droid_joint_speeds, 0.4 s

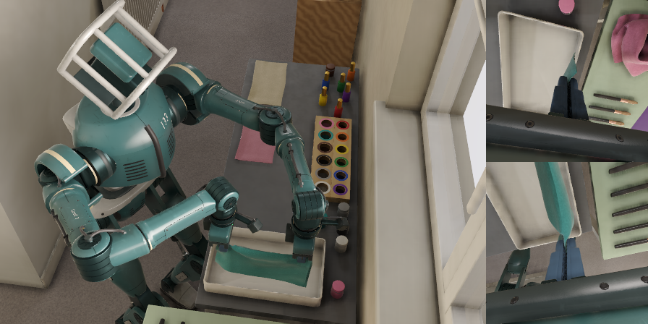R joints 108 24 -95 100 -74 89 46, 421 -50 201, 0 0 -100, 49 -87 0, 3. L joints 99 5 -88 47 94 -98 -107, 590 50 201, 0 1 -100, 51 -86 0, 2. Torso joints 364. Base. Camera 963 -624 1399, -43 51 -75, 77 64 0

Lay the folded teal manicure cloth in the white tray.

[-0.10, 0.01, -0.06, 0.02, -0.11, -0.08, -0.02, 1.00, -0.10, 0.01, -0.01, 0.03, -0.05, 0.08, 0.01, 1.00, 0.000, 0.000, 0.000, 0.000]
